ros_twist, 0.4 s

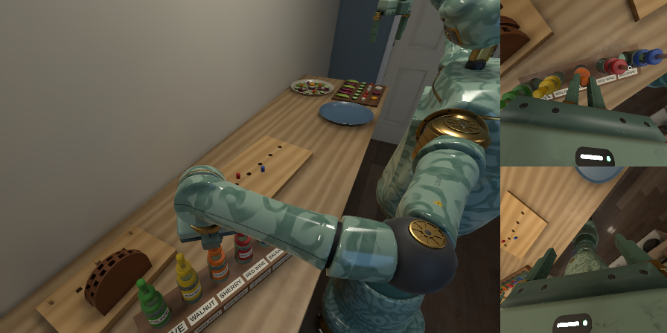R 309 -304 461, 0 0 -100, -56 -83 0, 110. L 400 592 194, 24 -22 -95, -69 -72 -1, 15. Base. Camera 131 814 653, 47 -64 -61, -82 -58 -2

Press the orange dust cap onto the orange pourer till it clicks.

right_twist: {linear: {x: 0.000, y: 0.000, z: 0.000}, angular: {x: 0.00, y: 0.00, z: 0.00}}
right_gripper: {position: 0.110}
left_twist: {linear: {x: -0.001, y: 0.001, z: 0.010}, angular: {x: 0.00, y: -0.01, z: 0.00}}
left_gripper: {position: 0.031}
cmd_vel: {linear: {x: 0.000, y: 0.000}, angular: {z: 0.000}}
